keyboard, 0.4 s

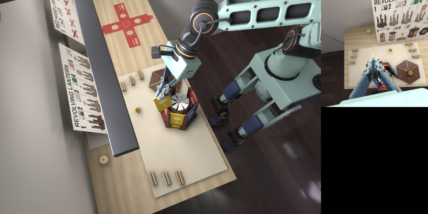R -13 569 309, -37 90 -22, -48 1 88, 2. Base. Camera 893, -2 91 42, 100 3 0

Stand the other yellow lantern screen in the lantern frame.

> d17 r7 w54 k1 e16 j3 x2
